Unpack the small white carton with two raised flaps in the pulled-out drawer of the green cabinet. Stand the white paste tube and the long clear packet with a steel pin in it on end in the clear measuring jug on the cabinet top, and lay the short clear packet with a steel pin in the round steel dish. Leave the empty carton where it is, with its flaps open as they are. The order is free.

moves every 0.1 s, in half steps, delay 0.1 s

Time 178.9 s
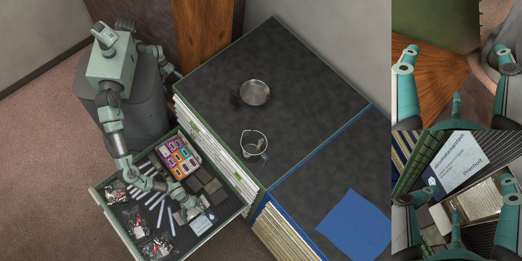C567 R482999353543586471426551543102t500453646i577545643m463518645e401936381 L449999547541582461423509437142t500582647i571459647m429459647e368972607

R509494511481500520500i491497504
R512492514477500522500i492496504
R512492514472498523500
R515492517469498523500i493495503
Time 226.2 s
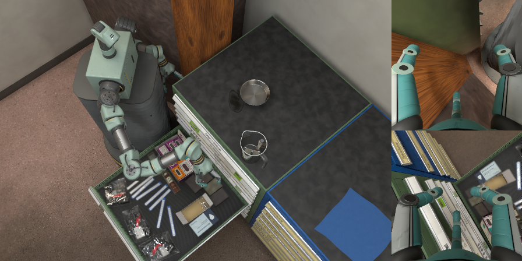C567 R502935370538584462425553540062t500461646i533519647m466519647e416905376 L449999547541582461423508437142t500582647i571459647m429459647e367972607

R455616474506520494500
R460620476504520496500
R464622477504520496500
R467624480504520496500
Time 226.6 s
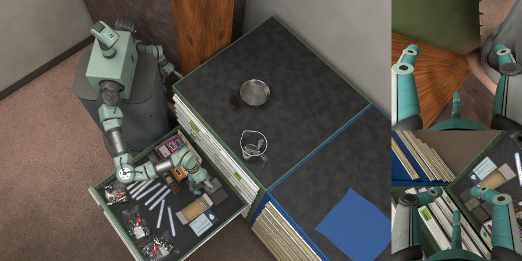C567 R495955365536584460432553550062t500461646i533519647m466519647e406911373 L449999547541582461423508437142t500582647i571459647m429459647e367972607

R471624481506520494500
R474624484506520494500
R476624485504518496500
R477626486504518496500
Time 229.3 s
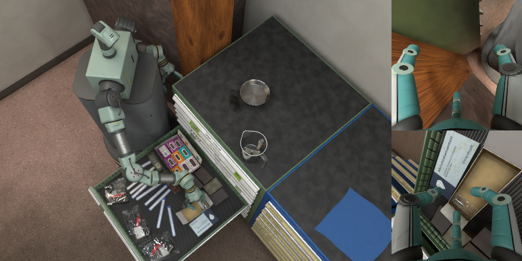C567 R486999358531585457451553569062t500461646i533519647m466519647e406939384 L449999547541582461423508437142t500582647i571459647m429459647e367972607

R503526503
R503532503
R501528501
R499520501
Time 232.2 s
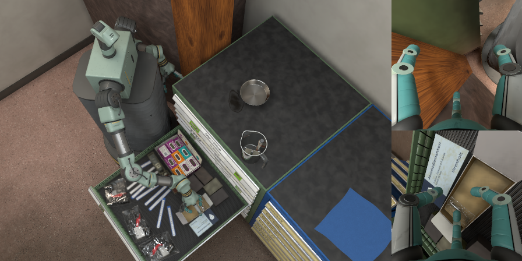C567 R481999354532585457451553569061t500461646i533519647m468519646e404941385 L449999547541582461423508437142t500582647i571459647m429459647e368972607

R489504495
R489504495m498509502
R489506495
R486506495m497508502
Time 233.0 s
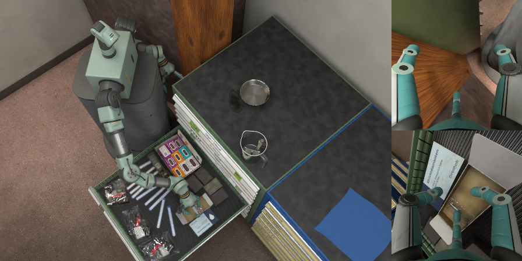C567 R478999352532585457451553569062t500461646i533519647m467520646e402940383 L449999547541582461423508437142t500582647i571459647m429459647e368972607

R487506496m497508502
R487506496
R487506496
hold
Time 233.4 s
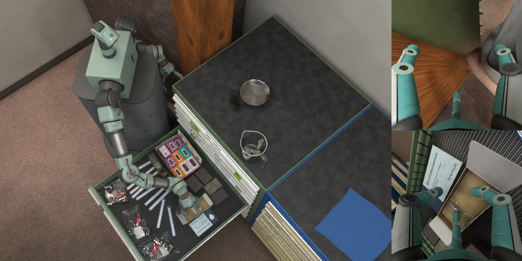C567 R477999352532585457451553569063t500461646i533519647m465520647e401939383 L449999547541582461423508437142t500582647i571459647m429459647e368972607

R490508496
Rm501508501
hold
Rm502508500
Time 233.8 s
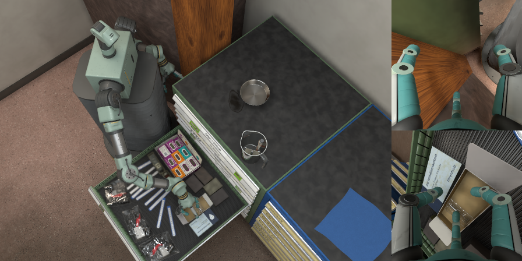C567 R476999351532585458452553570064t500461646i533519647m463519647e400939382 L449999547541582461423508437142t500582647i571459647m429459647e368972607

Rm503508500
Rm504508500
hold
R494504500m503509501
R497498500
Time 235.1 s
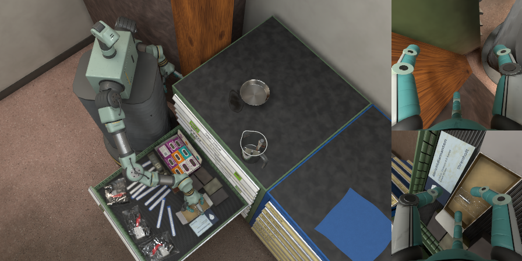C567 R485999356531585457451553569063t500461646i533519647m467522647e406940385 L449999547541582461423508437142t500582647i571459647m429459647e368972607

R500522503
R499514501
hold
hold
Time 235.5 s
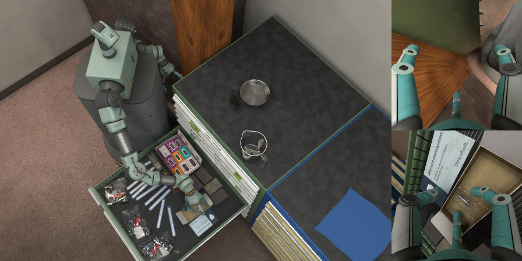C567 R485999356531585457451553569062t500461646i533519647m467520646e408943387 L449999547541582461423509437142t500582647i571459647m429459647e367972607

hold
Ri497498500m502498500
Ri492495502m508495502
Ri492495501
Ri491495501m509495501
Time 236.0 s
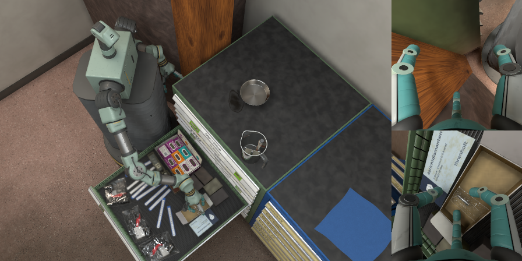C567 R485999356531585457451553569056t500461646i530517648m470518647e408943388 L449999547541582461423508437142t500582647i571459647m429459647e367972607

Ri489494499m511493499
Ri488494498m512493498
Ri487494497m512494497
Ri487497497m512497497
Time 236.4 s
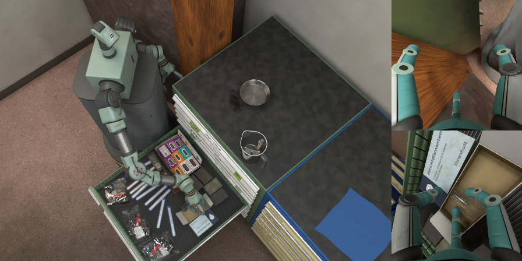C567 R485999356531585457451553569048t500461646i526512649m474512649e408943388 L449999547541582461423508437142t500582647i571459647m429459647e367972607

hold
Rm512499497
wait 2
R499482501
R497466503
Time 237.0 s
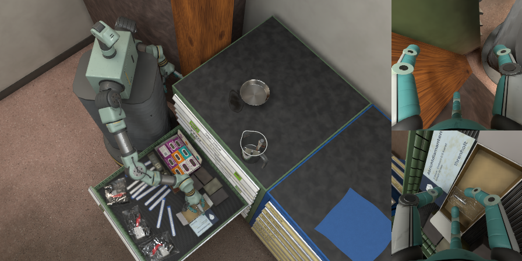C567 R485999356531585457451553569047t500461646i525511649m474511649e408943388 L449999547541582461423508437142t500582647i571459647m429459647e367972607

R499440504
R503420506
R513400512500496500500
R525390521500492500500
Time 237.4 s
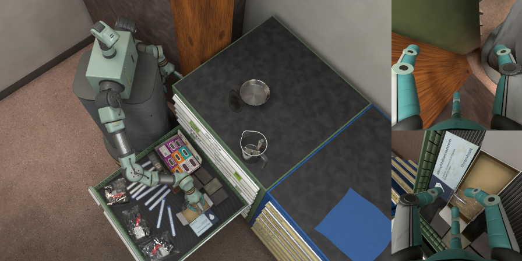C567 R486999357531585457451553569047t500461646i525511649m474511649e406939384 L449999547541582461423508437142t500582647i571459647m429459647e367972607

R535382530500488500500
R542376537500484500500
R541372541500482500500
R537368543500482500500
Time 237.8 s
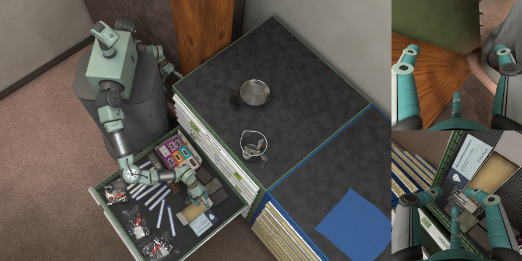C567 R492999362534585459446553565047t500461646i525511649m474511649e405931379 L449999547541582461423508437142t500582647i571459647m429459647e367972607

R528366543500482500500
R521364542500482500500
R515364542500482500500
R514364541500484500500
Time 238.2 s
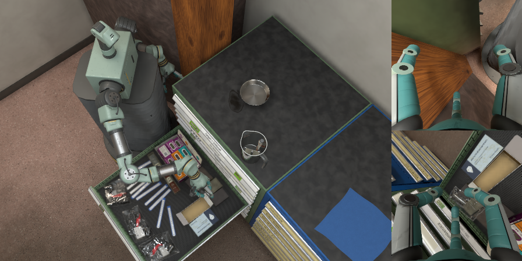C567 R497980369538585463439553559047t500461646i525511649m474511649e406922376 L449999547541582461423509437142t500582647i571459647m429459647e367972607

R512364542500484500500
R512364542499484501500
R515366545500482500500
R518366548500482500500
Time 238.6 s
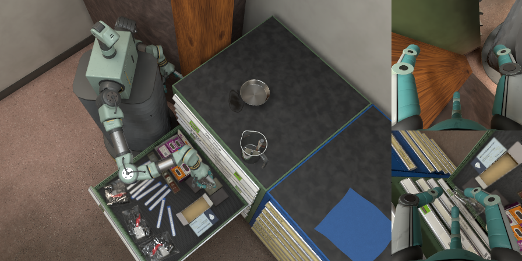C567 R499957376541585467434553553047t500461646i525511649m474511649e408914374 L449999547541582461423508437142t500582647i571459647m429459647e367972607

R521370556500480500500
R526376563500480500500
R532384571500480500500
R537390580500480500500
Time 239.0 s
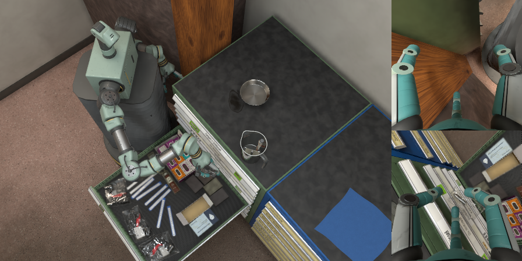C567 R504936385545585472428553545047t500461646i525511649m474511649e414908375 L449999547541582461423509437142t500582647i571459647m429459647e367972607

R543400591500480500500
R549410599500480500500
R554424606500480500500
R558436610500480500500
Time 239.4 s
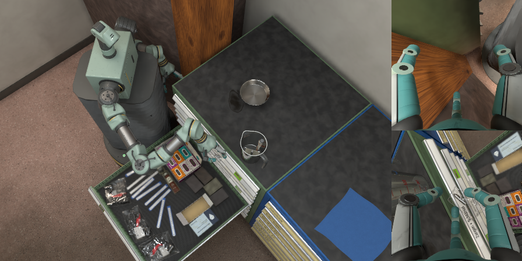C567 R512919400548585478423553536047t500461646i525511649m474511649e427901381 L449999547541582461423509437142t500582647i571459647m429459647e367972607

R560450614500480500500
R563462617500480500500
R565472620500482500500e586486581
R567480621499482499500e583492587
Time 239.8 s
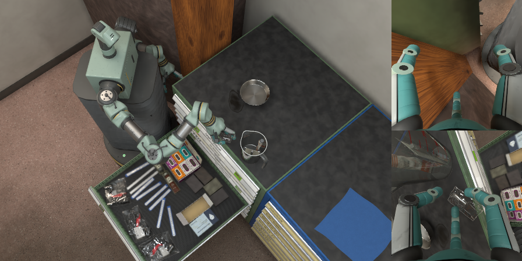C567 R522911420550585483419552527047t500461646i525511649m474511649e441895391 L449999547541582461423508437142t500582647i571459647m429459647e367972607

R567484621499482499500e578496596
R567486621499482499500e575496598
R567486621501482499500
R567486621501482499500
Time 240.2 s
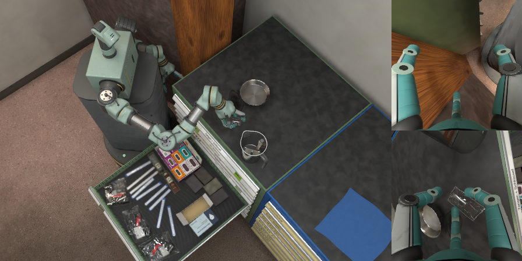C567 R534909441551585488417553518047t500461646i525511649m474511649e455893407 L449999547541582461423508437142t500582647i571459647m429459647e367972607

R565488620501484499500
R565486620499484499500
R565488620499482499500
R567490618500482497500
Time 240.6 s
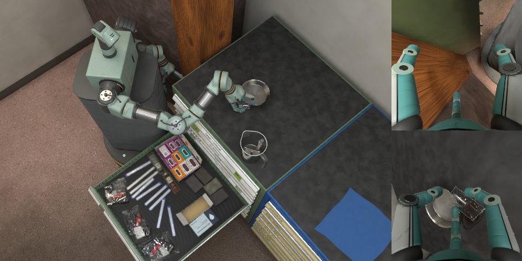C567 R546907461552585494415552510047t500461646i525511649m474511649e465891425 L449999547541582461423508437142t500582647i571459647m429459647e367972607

R566502604501484499500
R565518586501488499500
R555536558500492497500
R545542531
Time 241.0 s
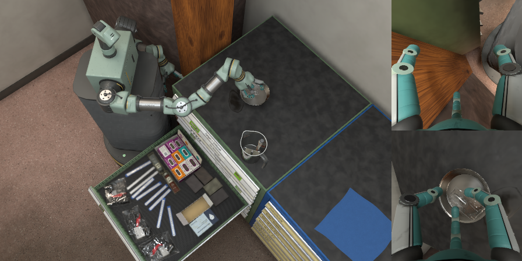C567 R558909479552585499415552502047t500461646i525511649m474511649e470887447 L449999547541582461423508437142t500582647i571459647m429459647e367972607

R527534512
hold
hold
R497498497
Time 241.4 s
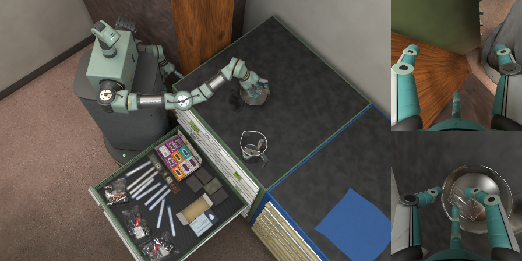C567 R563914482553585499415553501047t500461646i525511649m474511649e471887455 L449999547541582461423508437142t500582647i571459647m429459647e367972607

R497496497500500500500
hold
R496496499
R494502497
R496514493
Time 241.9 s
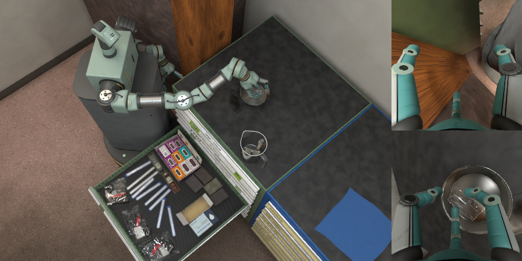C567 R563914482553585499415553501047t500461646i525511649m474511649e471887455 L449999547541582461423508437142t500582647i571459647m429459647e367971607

R495522490
R497528492
R497524494
R496518496
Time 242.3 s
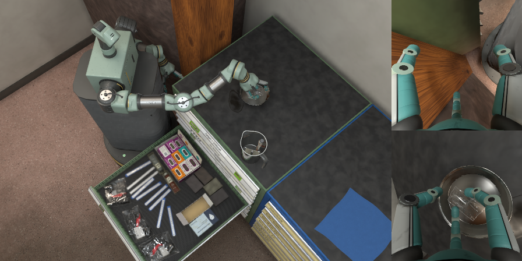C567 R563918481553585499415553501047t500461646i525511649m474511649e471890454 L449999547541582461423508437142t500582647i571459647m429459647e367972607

hold
hold
hold
R496498499
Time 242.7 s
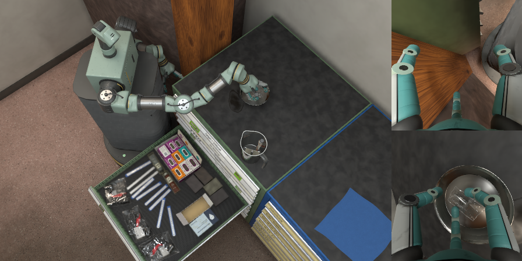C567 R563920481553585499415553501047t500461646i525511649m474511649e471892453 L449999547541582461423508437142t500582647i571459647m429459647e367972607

hold
hold
hold
hold
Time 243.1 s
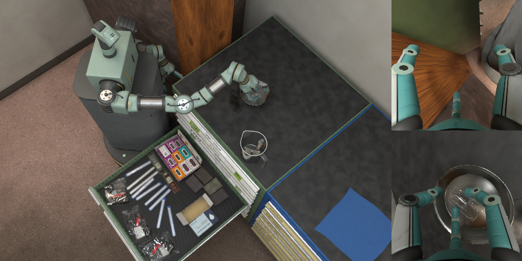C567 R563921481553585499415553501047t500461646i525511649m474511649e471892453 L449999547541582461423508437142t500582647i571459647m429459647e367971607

R494498497
R494498494
hold
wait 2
Ri502502500m498502500
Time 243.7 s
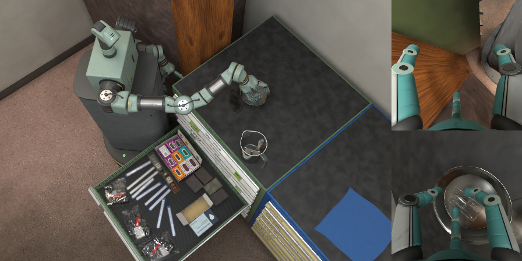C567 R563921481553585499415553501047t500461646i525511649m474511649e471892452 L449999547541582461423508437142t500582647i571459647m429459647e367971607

Ri511506500m489506500
hold
Ri511506499m490506499
Ri503504499m497504499
Ri499503498m501504498
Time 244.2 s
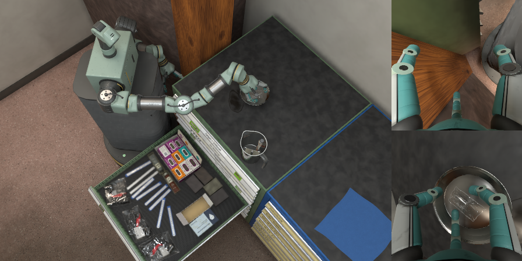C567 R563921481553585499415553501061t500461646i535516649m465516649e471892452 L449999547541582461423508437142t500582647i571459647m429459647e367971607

Ri495502499m505503499
Ri492501499m508501499
Ri497499500m509498500
Ri498496501m508496501
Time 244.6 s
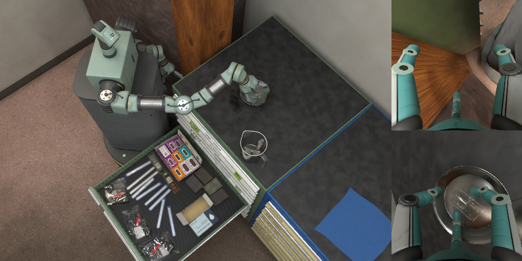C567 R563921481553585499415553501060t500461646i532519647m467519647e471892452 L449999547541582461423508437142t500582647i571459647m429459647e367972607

Ri501497501m501496501
Ri502499501m496498501
Ri502501500m494501500
Ri502502499m495503499
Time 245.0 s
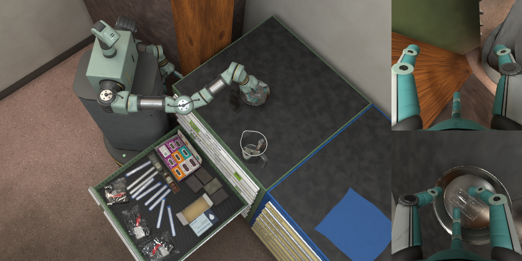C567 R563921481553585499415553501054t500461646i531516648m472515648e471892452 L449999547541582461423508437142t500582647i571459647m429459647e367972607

R490482499t500496500i506506498m493506498
R482456499t500491500i510508499m490508499
R473428499
R465412500m494504500
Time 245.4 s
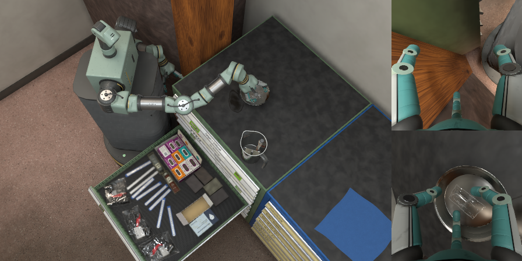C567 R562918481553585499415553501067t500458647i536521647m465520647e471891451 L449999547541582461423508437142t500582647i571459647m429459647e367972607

R458400498
R450388500i501500500
R445380500
R442378500
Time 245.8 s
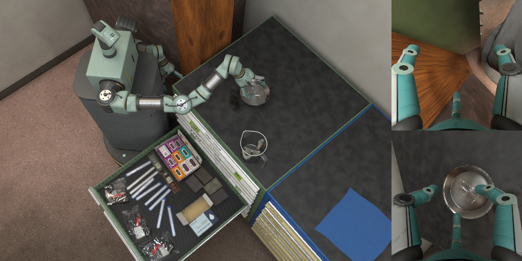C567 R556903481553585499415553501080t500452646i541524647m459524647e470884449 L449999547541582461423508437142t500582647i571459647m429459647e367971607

R441378499
R442376500
R446384499
R453400500
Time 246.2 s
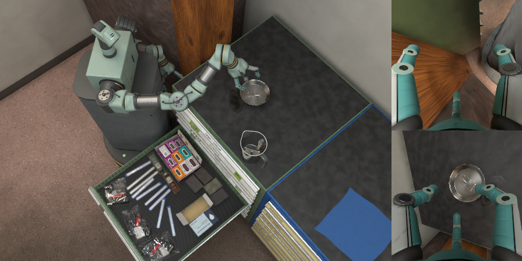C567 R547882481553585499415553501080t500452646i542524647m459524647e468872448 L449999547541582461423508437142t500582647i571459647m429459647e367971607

R465430500
R479460499
hold
hold
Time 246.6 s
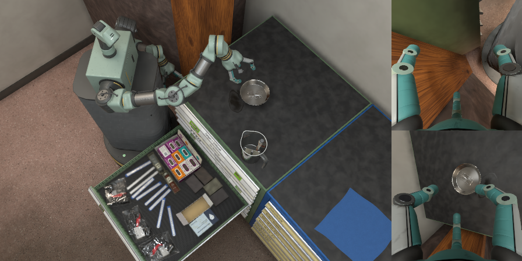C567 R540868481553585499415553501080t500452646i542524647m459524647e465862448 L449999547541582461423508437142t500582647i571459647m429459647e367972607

hold
hold
hold
hold
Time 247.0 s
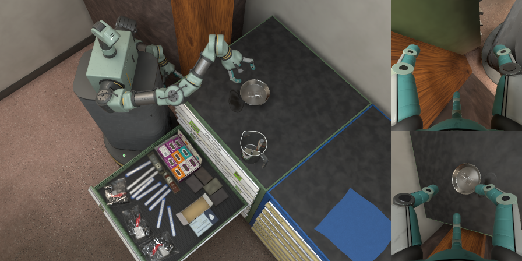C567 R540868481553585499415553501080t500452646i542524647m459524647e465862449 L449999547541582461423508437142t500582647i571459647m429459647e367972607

hold
hold
hold
hold
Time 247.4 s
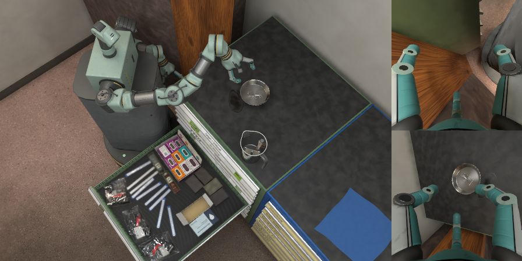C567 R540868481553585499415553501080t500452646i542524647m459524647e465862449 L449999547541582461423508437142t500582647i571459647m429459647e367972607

done
